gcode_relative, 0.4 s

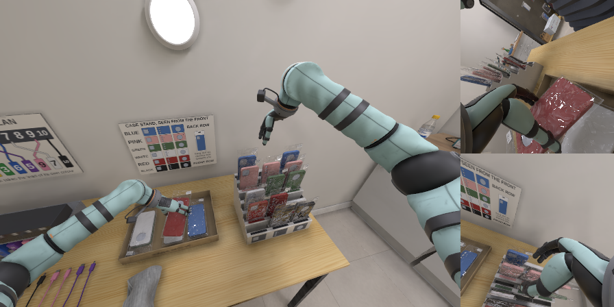R 562 -51 424, -22 24 -94, 97 3 -22, 46, tips 12 10 104, 20 68 105, 6 69 105. L 457 270 114, 25 -1 -97, -9 100 -4, 76, tips 12 6 104, 17 -82 106, 3 -83 105. Base. Head 6 32. Camera 109 11 675, 82 9 -57, 11 -99 0

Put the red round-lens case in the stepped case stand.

T1 G91 G1 X-20.8 Y67.0 Z-40.5 A1.2 B9.9 C-7.6 S46.0
T2 G91 G1 X-7.8 Y-29.4 Z28.7 A3.0 B-11.4 C-12.7 S61.6
